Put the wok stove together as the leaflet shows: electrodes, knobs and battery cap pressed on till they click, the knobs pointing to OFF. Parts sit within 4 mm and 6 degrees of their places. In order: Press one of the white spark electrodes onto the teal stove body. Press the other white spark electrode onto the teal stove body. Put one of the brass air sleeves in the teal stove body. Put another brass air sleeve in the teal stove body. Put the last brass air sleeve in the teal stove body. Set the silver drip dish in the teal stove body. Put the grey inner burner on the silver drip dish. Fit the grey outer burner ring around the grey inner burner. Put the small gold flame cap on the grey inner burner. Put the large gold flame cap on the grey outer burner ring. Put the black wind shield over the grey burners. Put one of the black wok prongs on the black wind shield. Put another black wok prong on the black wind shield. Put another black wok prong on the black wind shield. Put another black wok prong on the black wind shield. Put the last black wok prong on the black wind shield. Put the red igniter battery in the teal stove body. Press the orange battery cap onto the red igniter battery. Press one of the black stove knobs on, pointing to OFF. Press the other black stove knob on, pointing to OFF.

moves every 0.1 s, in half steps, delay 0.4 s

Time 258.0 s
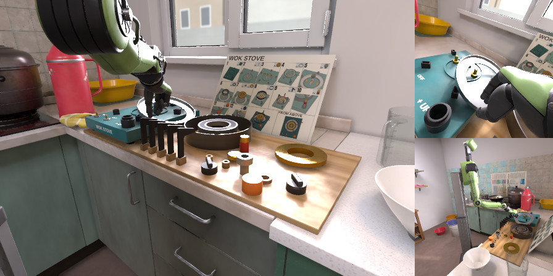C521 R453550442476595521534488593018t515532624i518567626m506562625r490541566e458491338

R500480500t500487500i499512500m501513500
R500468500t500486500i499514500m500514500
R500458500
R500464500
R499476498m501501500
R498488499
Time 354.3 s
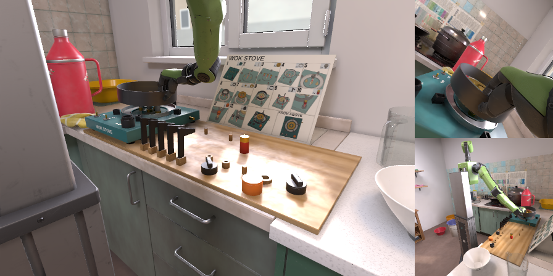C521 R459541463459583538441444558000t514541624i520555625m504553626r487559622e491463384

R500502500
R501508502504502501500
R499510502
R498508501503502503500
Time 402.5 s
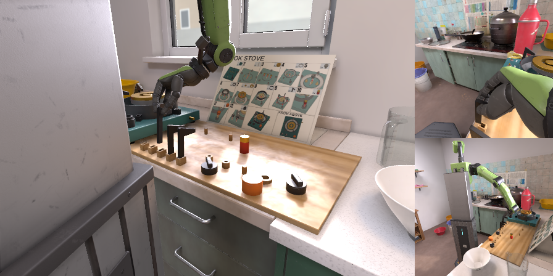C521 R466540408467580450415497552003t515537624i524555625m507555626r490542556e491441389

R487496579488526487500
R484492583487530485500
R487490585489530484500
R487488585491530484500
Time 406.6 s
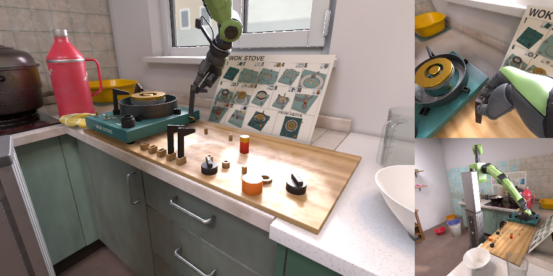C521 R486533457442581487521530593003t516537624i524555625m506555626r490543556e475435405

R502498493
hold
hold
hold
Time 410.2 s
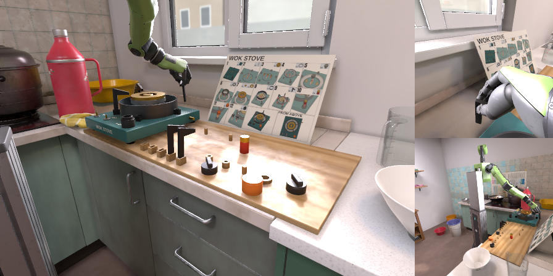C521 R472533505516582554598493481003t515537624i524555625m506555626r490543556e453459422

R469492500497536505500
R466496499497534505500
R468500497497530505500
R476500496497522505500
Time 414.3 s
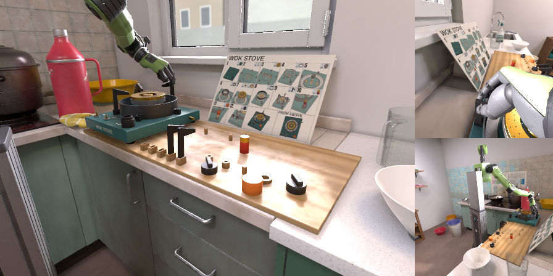C521 R459535507536587534572497431003t515537624i524555625m506555626r490543556e428469440

R499504498
R499502498
R500502500
hold
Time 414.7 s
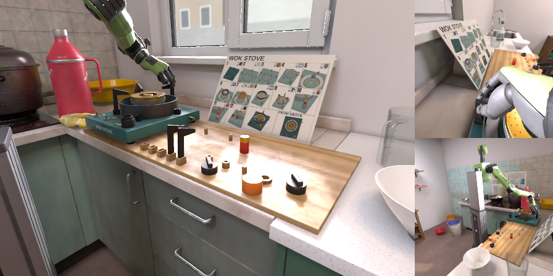C521 R459537507534588534572498431003t515537624i524555625m506555626r490543556e428470440

hold
Rt501508498i499496499m500496498
R502500499t501500500i500500501m500499500
Rt500499500i500502500m500502500
R500500500500502500500t500498500i500503500m500503500
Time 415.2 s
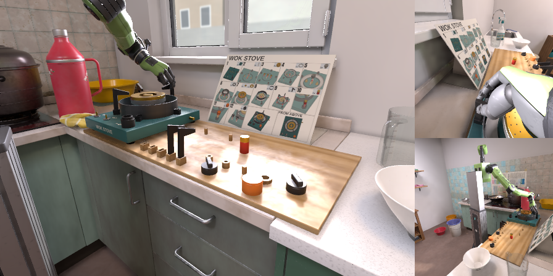C521 R459538507534588534572499431003t515537624i524555625m506555626r490543556e427470440

R500498500500504500500t500497499i500504499m500504499
R500494500500508500500t500494500i500506500m500506500r500499502
R501488502500518500500t500497500r500499505
R499484502500526500500t500498500i499504500m500504500r500499505
R496482501499528498500r500499505
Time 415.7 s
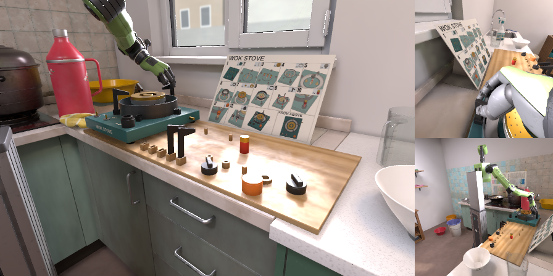C521 R459538507535588534572499430007t516534625i524557626m506557626r490543556e427470440

R495478497498522499500r500499505
R484474486493506496500r500499504
R473472470488490495500r500499503
R465482458486476496500
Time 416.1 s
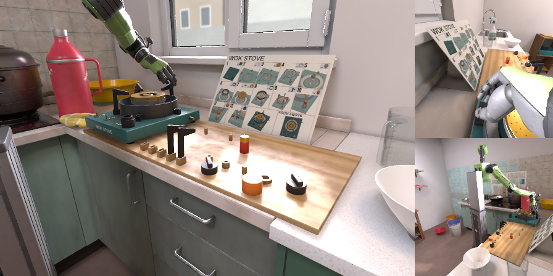C521 R459536507539587529562499422017t515530625i524562626m506563626r490542560e424468445

R462492455487470499500
R464502454488470501500
R472506458490472503500
R481508470492480502500
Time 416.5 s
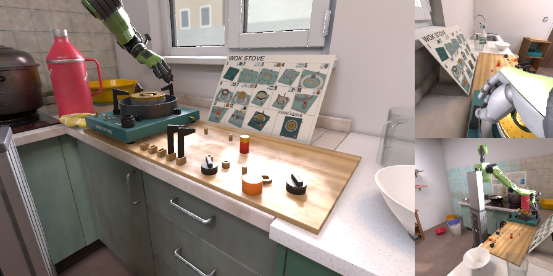C521 R456530504543588523558493419018t516530624i523563625m507564625r490541565e424468445

R488506480494488502500
hold
R498500499
R498500501500500500500
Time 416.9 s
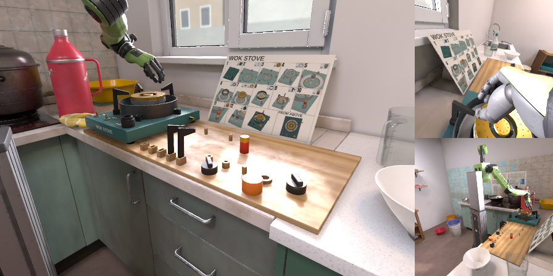C521 R448530494537590524574487435018t516530624i523563625m507564625r490540566e432473432

hold
hold
B500500493
B500500482
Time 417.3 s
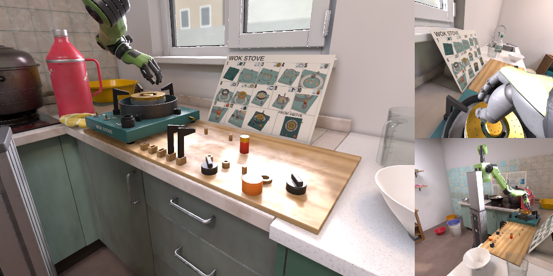C521 R447531492535590524578486439018t516530624i523563625m507564625r490540566e433473429

B500500468
R502500499 B500500456
B500500446
B500500438
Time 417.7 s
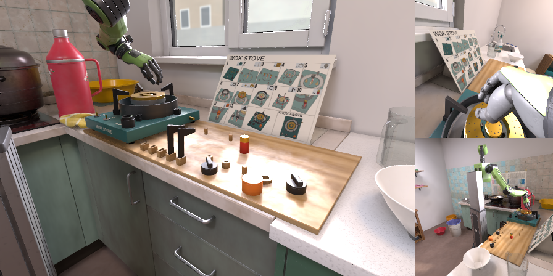C521 R448531491536590523577486438018t516530624i523563625m507564625r490540566e433473429

R501500498 B500500431
B500500427
B500500425
B500500426
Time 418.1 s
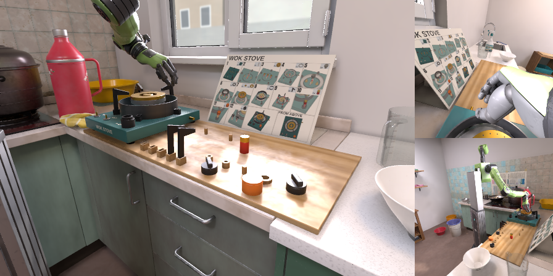C521 R463531480538590519569486429018t516530624i523563625m507564625r490540566e442473420

B500500428
B500500434
B500500441
B500500451
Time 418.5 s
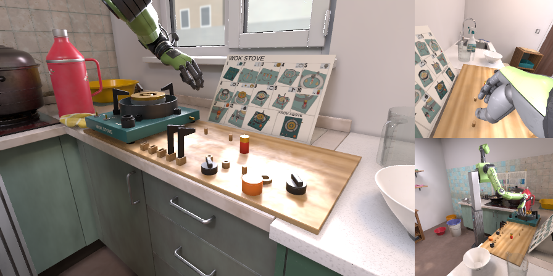C521 R491531452542590509550486415018t516530624i523563625m507564625r490540566e453473401

B500500462
R499498502 B500500474
B500500486
R499498502
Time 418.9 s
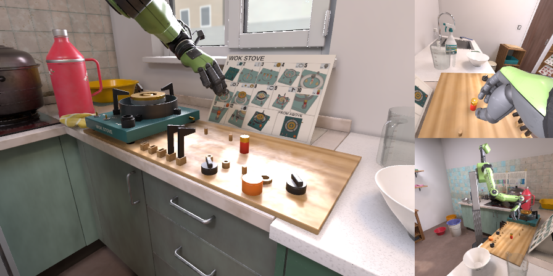C521 R506531425543590501532486406018t516530624i523563625m507564625r490540566e460473382

hold
hold
hold
hold
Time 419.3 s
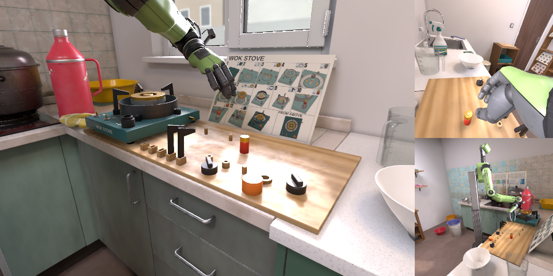C521 R510531416543590498526486404018t516530624i523563625m507564625r490540566e462473374

R493502498499496502500
R487506497499492504500
R474510495498486507500
R462514490495480512500
R451514487494474516500
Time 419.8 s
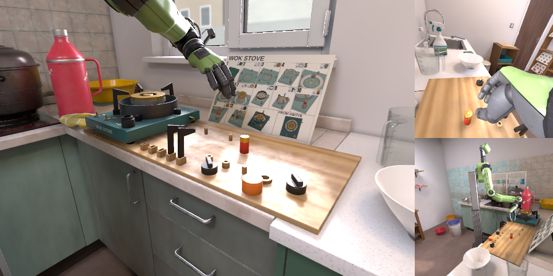C521 R510531416543590498526486404018t516530624i523563625m507564625r490540566e462473374

R444514485494472516500
R444516485493470519500
R444516485493470519500
R444514485495472518500
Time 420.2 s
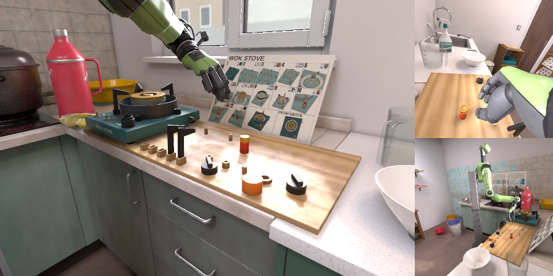C521 R505533415537593500537486408018t516530624i523563625m507564625r490540566e461474370

R444514485495472518500
R443516483493472521500
R445516480493472521500
R449518481495474518500
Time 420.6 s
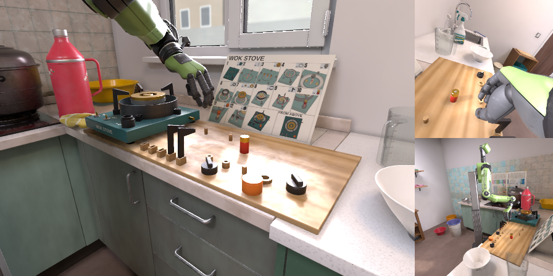C521 R492536412524597502558488419018t516530624i523563625m507564625r490540566e458475360

R457520481496478516500
R470518483497484511500
R482514488498490507500
R490508494
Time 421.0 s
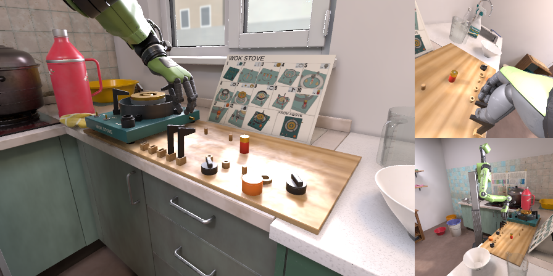C521 R481539408511599502573493432018t516530624i523563625m507564625r490540566e454476352

R496502499501498502500
hold
R500500500
hold
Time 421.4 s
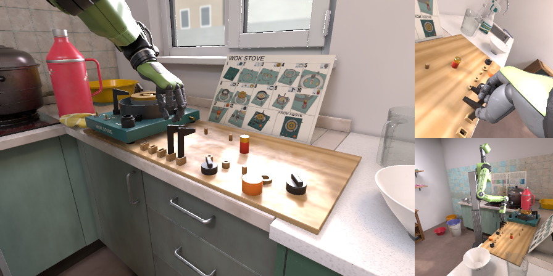C521 R472543404500600500583500445018t516530624i523563625m507564625r490540566e451476347

hold
hold
R502500499
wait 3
R501504498501504498500
R503510495503508497500
